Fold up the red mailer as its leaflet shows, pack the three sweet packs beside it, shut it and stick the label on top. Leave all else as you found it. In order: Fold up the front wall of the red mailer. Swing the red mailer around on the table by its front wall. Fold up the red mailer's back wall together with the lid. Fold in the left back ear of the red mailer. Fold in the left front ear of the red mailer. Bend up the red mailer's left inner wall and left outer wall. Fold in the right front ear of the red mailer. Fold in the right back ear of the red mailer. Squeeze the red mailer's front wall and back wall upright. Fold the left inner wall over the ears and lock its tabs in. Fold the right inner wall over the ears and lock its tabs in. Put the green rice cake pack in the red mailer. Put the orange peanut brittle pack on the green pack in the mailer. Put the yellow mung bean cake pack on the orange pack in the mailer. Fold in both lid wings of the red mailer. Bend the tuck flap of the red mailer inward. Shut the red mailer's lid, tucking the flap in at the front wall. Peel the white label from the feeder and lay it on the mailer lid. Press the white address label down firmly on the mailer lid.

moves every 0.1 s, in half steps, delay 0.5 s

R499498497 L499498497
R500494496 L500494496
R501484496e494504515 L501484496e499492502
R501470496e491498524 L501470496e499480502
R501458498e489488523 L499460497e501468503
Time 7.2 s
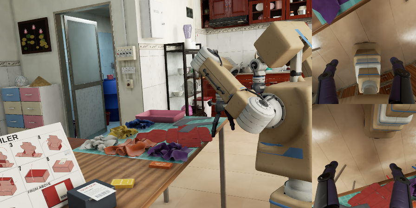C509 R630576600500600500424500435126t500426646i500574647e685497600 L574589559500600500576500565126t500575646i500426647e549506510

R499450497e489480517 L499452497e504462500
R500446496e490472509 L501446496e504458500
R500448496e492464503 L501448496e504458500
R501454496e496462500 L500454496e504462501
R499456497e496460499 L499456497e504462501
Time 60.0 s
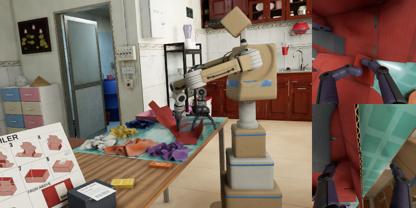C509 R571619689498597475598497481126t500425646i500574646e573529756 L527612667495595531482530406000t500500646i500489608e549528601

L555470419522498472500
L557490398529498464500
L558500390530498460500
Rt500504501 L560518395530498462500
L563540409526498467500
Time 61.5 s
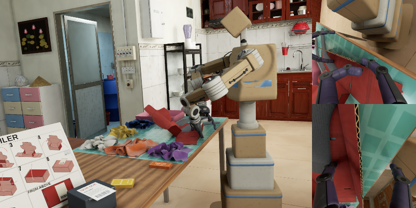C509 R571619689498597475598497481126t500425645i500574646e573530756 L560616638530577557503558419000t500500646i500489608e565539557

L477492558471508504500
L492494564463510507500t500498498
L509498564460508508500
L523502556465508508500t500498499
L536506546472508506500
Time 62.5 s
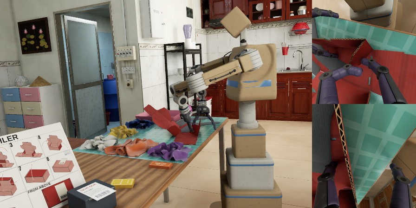C509 R571619689498597475598497481126t500425646i500574646e573530756 L549612660529590533495536407000t500500646i500489608e550532590

L471460431499502513500t500501501e495460436
L472486401499500519500e505480405
L471500381498500523500e514486392
L473504382498502523500
L477504399499502519500
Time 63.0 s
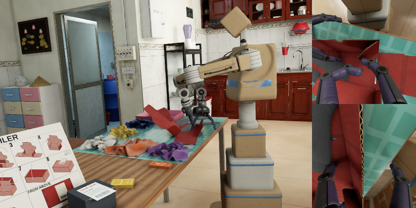C509 R571619689498597475598497481126t500425646i500574646e573530756 L551605663527594522492525404000t500499646i500489608e548522599

L482502420498500516500
L491500456
L499498487499500504500
hold
L501498503
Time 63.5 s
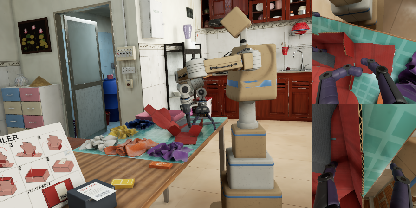C509 R571619689498597475598497481126t500425646i500574646e573530756 L543600638511597521487523403000t500500646i500489608e550515575

Lt500501500i500500501
Lt500511503i500496511
Lt500533507i500480531
Lt500557504i500454538
Lt500558498i500444526
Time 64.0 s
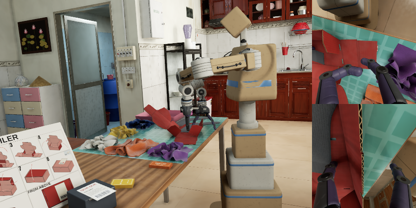C509 R571619689498597475598497481126t500425646i500574646e573530756 L540601626503598521485521403000t500500646i500489608e554515565

Li500459510
Lt500522494i500480500
Li500491498
Lt500505498i500495499
Lt500496499i500504499
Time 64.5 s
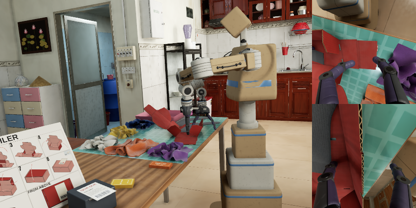C509 R571619689498597475598497481126t500425646i500574646e573530756 L539601626503598521485521403086t500552653i500450648e554515565

L503504499t500489500i500511500
L501508496t500489500i500511500
L500512496498500499500t500490499i500511499
L500512496t500493499i500510499
L501510496t500495500i500511500
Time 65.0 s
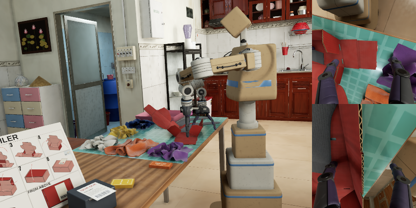C509 R571619689498597475598497481126t500425646i500574646e573530756 L539601626503598521485521403126t500574647i500427647e554515565

L502510494499500502500t500495500i500512500
L500510494497500501500t500493500i500513496
L500510494t500492500i500512493
L501512496t500492500i500514485
L503512497t500492498i500511487
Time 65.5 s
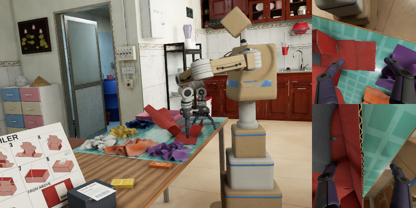C509 R571619689498597475598497481126t500425646i500574646e573530756 L539604625504598520485520403094t500558646i500446646e554517565

L503512497t500492495i500503493
L501512498497500501500t500492492i500502497
L501510498t500490489
L501510498t500490491i500501499
L501512498t500494500i500506498
